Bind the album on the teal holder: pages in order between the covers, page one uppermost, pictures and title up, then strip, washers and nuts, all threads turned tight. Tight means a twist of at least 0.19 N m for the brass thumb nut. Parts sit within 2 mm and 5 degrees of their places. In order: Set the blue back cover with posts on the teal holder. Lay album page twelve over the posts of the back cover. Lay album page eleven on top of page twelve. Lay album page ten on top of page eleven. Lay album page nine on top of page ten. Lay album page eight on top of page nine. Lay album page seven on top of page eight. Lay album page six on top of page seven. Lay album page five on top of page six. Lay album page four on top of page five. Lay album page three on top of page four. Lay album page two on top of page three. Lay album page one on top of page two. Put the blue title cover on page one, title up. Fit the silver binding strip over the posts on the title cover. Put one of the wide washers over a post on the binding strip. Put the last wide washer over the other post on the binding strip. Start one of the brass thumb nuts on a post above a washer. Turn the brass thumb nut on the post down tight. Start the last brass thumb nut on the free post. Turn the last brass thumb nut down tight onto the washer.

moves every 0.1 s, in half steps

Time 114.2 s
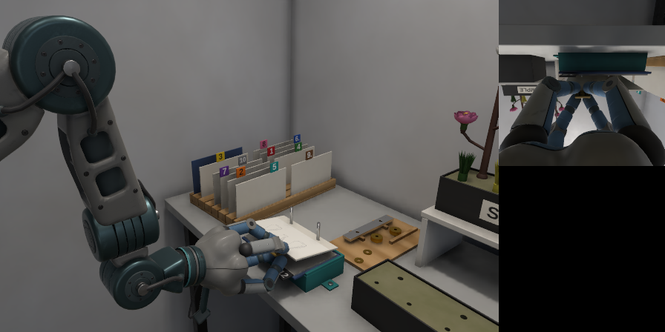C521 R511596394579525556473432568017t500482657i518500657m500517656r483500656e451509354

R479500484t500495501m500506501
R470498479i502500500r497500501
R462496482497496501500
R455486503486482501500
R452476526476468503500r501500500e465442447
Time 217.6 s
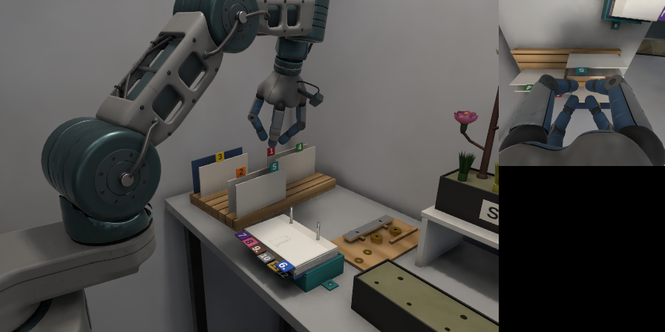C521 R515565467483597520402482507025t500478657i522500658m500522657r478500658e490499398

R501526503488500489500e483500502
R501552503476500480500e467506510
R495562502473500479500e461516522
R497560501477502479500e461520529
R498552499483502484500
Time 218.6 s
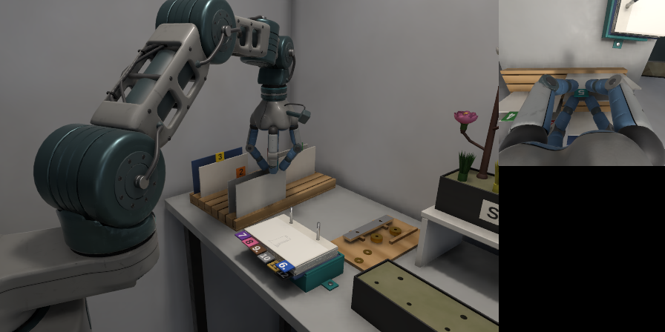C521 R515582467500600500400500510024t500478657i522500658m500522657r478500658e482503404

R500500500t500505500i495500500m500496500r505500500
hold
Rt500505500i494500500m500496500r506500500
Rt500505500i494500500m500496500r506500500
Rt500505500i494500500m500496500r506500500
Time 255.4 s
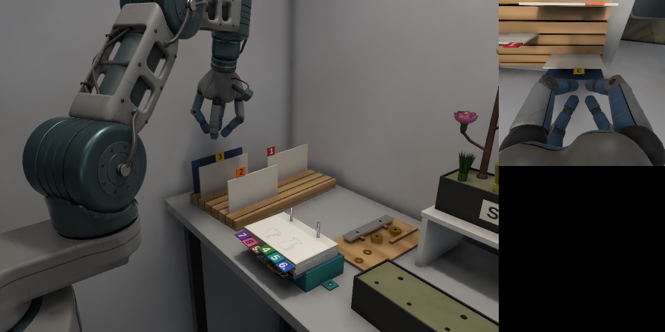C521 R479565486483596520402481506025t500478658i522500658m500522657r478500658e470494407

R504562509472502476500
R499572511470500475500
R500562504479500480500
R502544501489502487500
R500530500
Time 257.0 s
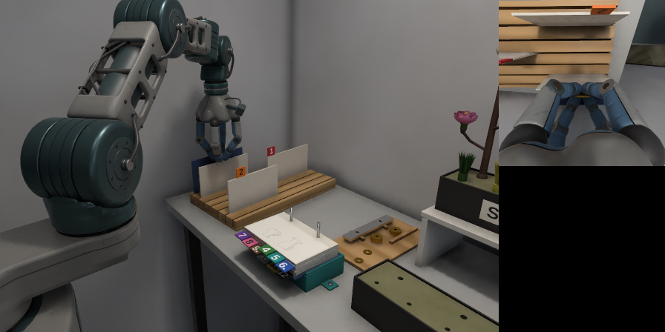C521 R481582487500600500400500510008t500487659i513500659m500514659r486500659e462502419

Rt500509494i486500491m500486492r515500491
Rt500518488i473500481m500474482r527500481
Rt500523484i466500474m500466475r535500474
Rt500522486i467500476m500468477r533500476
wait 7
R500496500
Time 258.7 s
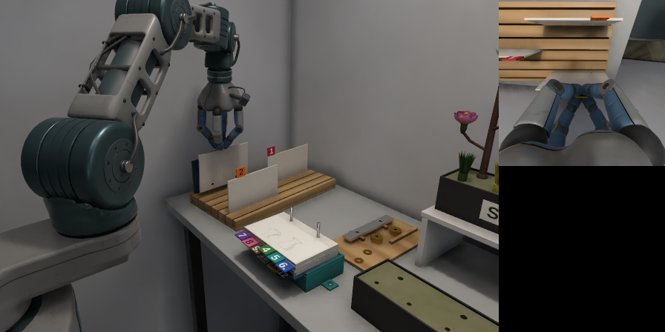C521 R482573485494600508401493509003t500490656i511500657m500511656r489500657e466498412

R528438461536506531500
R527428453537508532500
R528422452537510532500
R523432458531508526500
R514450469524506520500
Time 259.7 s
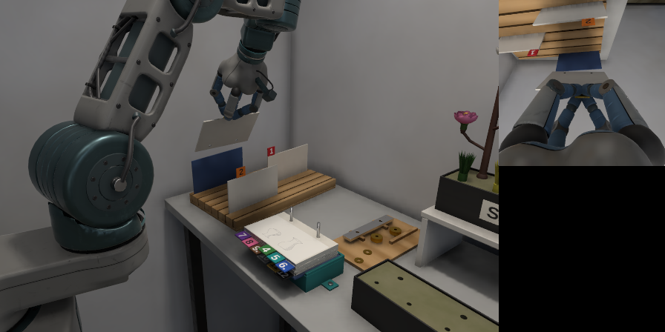C521 R490551474469584545408461509003t500490656i511500657m500511656r489500657e479488387

B493500500
B481500500
B468500500
B457500499
B449500499
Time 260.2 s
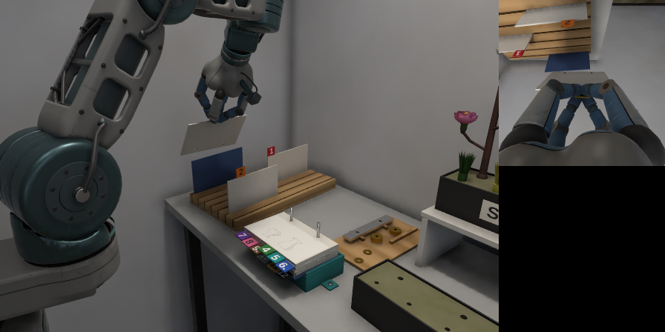C521 R480551466469584544408461509003t500490656i511500657m500511656r489500657e469488379

Rt500521487i468499476m500470478r533499475 B443500499
B439500499
B439500499
B442500499
B447500500
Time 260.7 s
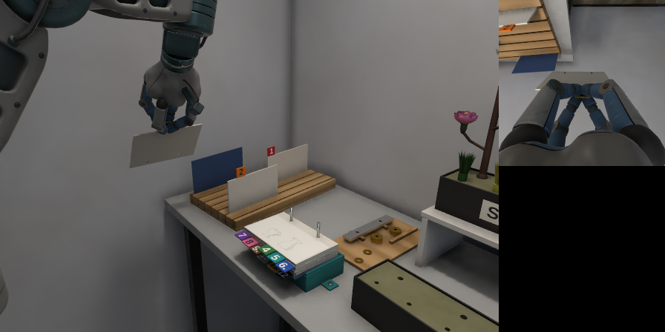C521 R454551445469584545408461509003t500490656i511500657m500511656r489500657e443488359

B455500500
B467500500
B479500500
hold
hold
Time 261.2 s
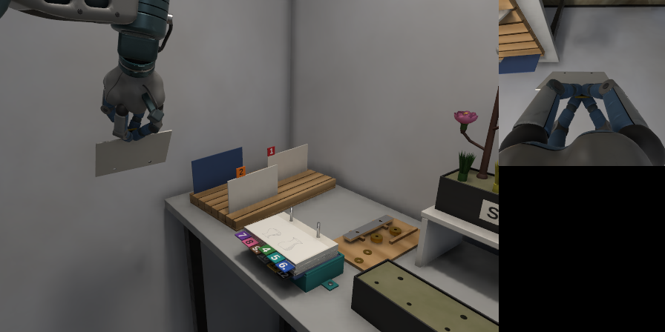C521 R441551436469584545408461509003t500490656i511500657m500511656r489500657e431488349

hold
hold
Ri468499476r533499475
Ri468499476r533499475
Ri468499476r533499475
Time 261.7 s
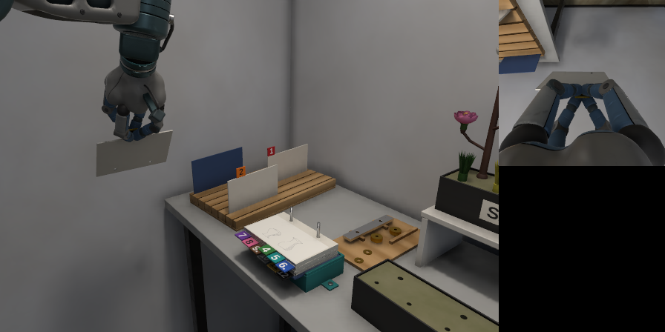C521 R442551436469584545408461509003t500490656i511500657m500511656r489500657e431488350

Ri468499476r533499475
Ri468499476r533499475
Ri468499476r533499475
Ri468499476r533499475
R513504493504510500500i468499476r533499475
R538514480514530499500i468498476r533498475
R559522466521542495500t500520487i468498476r533498475
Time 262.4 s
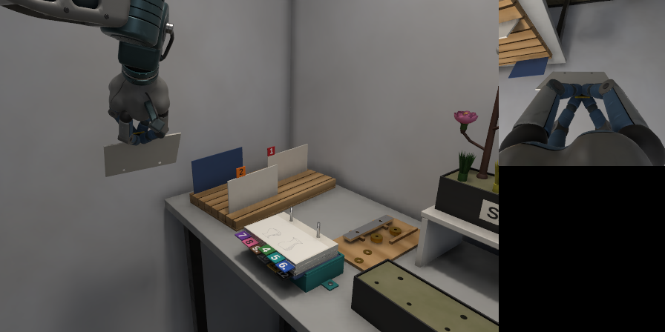C521 R447553434476581554410461519003t500490656i511500657m500511656r489500657e429485344

R567524461522548494500i468498476r533498475
R566526465521548495500i468498476r533498475
R564526466521548495500i468498476r533498475
R565526464521548495500i468498476r533498475
R564526466521548495500i468498476r533498475
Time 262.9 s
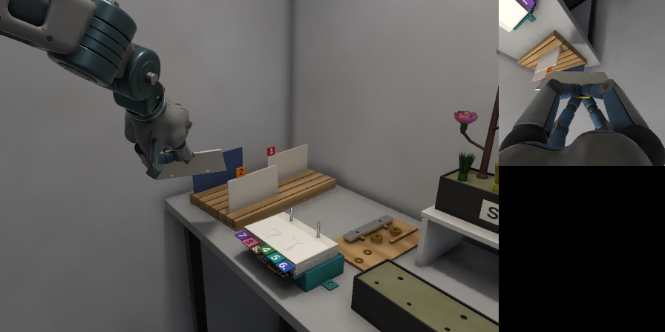C521 R465560425507569572424457548003t500489656i511500657m500511656r489500657e424480330

R565526469522548494500i468498476r533498475
R565526469522548494500i468498476r533498475
R563524468521548495500i468498476r533498475
R563526468521548495500i468498476r533498475
R565526469522548496500i468498476r533498475
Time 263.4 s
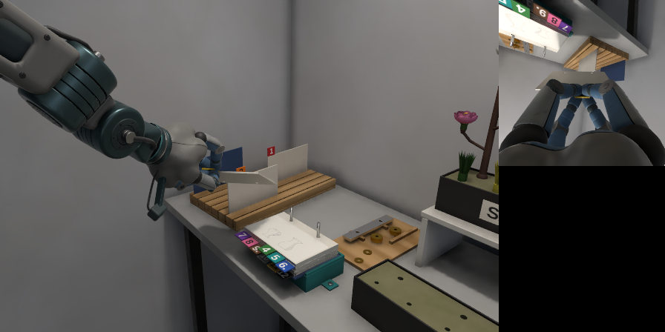C521 R484566416543553573447449568003t500489656i511500657m500511656r489500657e423480330

R564526471522548496500i468498476r533498475
R563526472521548495500i468498476r533498475
R560526473521548495500i468498476r533498475
R554528477522544494500i468498476r533498475
R547532480520538493500i468498476r533498475
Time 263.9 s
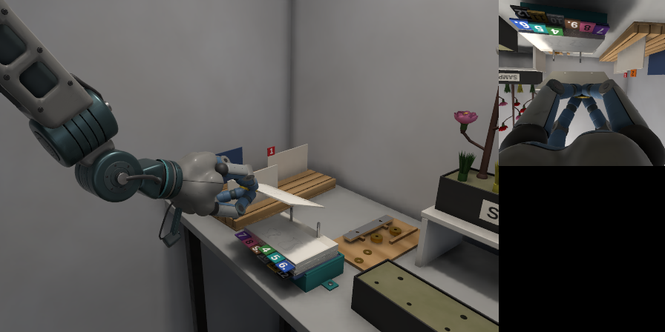C521 R500573408572537559474436572003t500489656i511500657m500511656r489500657e427484346

R531538485516526491500i468498476r533498475
R514540491513514489500i468498476r533498475
R503536495510506490500i468498476r533498475
R498526499507504492500i468498476r533498475
R498514499503502495500i468498476r533498475
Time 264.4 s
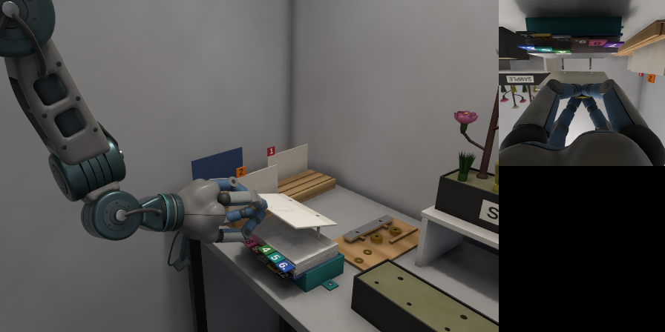C521 R503581407580526554475431568003t500489656i511500657m500511656r489500657e433495363

Ri468498476r533498475
Ri468498476r533498475
Ri468498476r533498475
Ri468498476r533498475
Ri468498476r533498475
Ri468498476r533498474
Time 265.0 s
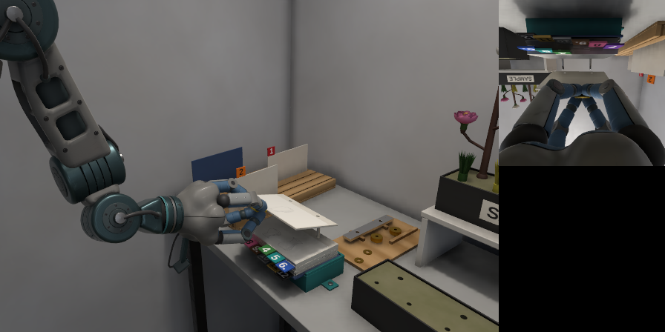C521 R503581406580525554475431568003t500489656i511500657m500511656r489500657e433496364

Ri468498476r533498474
Ri468498476r533498475
R501502498i468498476r533498475
R502506496499500497500i468497476r533498475
R503508495i468497476r533497475
R502510496i468497476r533497475
R502510496i468497476r533497475
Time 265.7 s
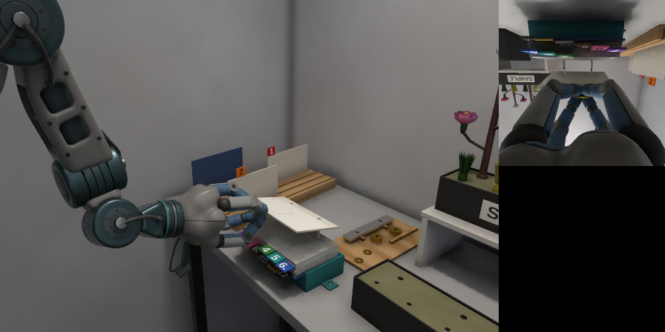C521 R504583406580524554474432569003t500489656i511500657m500511656r489500657e435498365

R501508498i468497476r533497475
R499508502i468497476m500470479r533497475
R499508502i468497476r533497475
R500510500i468497476r533497475
R501510498i468497476r533497475
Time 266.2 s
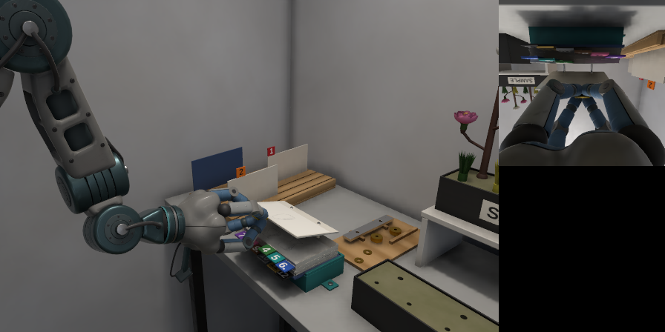C521 R504585406580524554474432569003t500489656i511500657m500511656r489500657e436500367

R501510498i468497476r533497475
R500508500i468497476r533497475
R499506502i468497476r533497475
R498506499i468497476r533497475
R501508498i468497476r533497475
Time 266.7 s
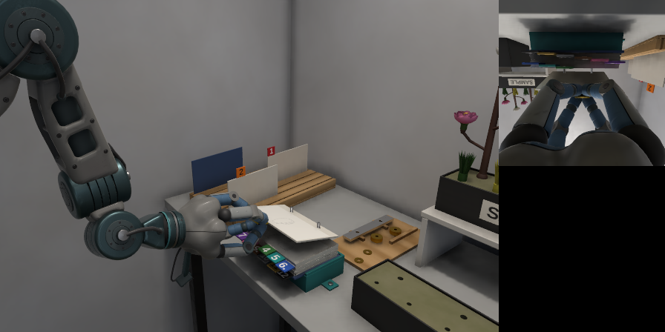C521 R503587406580524554474432569003t500489656i511500657m500511656r489500657e437502368

R501508498i468497476r533497475
R500506500i468497476r533497475
Ri468497476r533497475
Ri468497476r533497475
R500500500i468497476r533497475
Ri468497476r533497475
Rt500516491i473497482m500476484r528497481
R500506500t500506497i489499494m500490495r511499494
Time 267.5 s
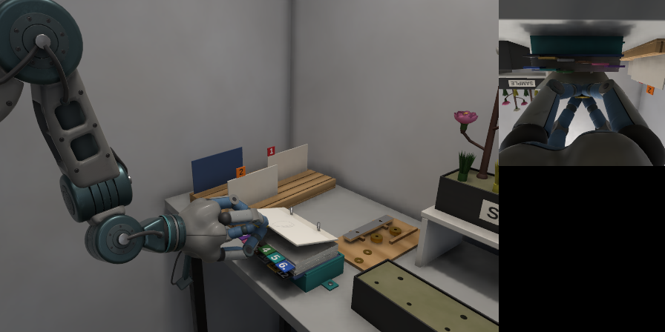C521 R504589406580524554474432569003t500489656i511500657m500512656r489500657e437503368

R499512502t500499500i501500500m500501500r499500500
R499510502t500497500i503500500m500503500r497500500
R498504499t500496500i505500500m500505500r496500500
R491500495t500491500i509500500m500509500r492500500
R480500487t500491500i510500500m500509500r491500500
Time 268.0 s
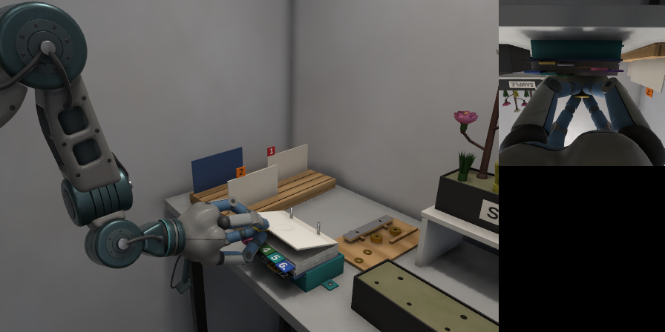C521 R503591405580524554474432569015t500484657i516500657m500517657r483500657e438505369

R468498480497500501500t500494500i506500500m500505500r494500500
R464496478496498500500t500499500i502500500m500501500r498500500
R468492492491488500500t500499500i499500500r501500500
R476488507485480503500t500504498i492500496m500493497r509500496
R480484512480476503500t500500501i499500500m500500501r501500500
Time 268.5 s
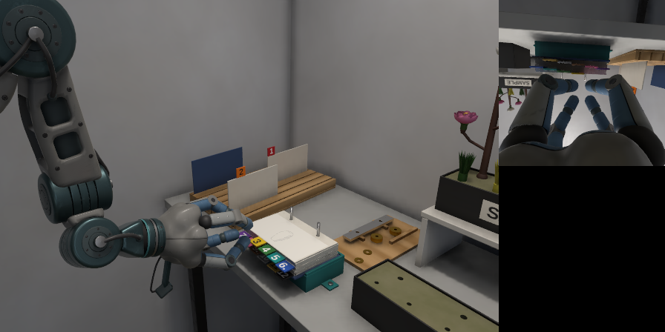C521 R494589403576529558470437571023t500478656i520500657m500521656r480500657e435500367

R476482514478472504500t500503499i495500498m500495498r505500498
R473480520475468505500t500507497i490500495m500490495r510500495e489446378
R469476524472462505500t500499501i503500502m500502501r497500502
R461472534469456506500r494500503
R458468539464450508500i508500504
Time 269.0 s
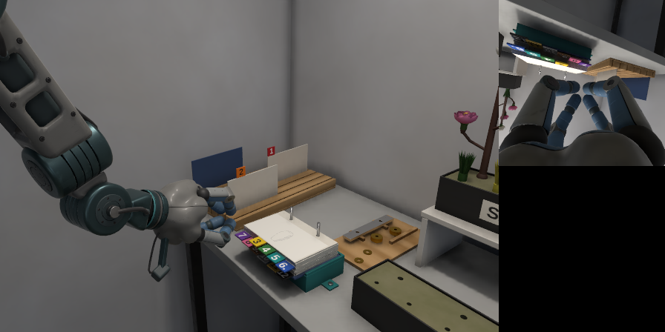C521 R487584409556547568450453573019t500480657i518500656m500518656r483500656e431488341

R457464542459444508500
R457462542457442508500
R458462543457442508500
R458462543459444508500
R457464545459444508500
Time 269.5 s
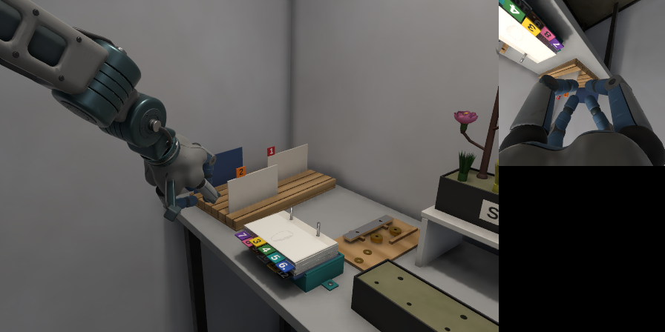C521 R474576420518575563420474554024t500479658i521500657m500521657r479500658e429484331

R459464546457444508500
R459464546457446508500
R456466547458446507500
R461470543460450506500
R469476536468460505500
